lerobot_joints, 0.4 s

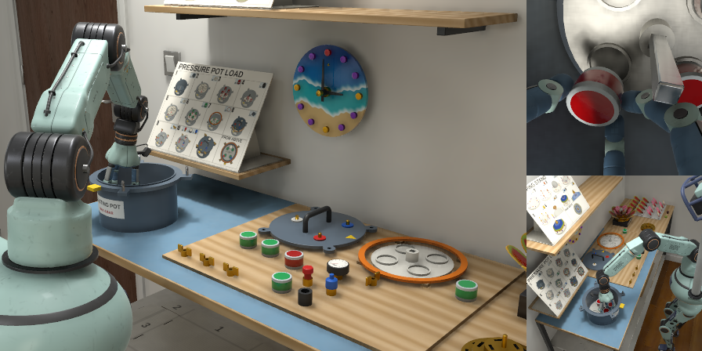R joints -41 53 72 11 53 146, 425 444 82, -15 14 -98, -38 -92 -7, 34, tips 0 -46 147, 12 7 148, -12 8 148. Torso joints 313. Base. Camera -559 -1017 658, 70 65 -29, 68 -74 0
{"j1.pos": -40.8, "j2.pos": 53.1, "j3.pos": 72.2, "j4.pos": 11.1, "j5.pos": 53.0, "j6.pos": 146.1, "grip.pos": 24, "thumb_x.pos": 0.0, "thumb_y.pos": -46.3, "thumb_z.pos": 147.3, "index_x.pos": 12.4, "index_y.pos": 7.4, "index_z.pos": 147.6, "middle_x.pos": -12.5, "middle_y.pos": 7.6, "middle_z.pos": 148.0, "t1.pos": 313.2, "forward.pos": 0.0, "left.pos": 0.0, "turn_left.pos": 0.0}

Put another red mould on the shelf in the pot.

{"j1.pos": -40.5, "j2.pos": 56.2, "j3.pos": 71.9, "j4.pos": 11.8, "j5.pos": 50.0, "j6.pos": 144.0, "grip.pos": 14, "thumb_x.pos": 0.0, "thumb_y.pos": -43.0, "thumb_z.pos": 146.9, "index_x.pos": 10.8, "index_y.pos": 5.6, "index_z.pos": 146.8, "middle_x.pos": -10.7, "middle_y.pos": 5.5, "middle_z.pos": 147.1, "t1.pos": 313.2, "forward.pos": -0.1, "left.pos": -0.1, "turn_left.pos": 0.0}
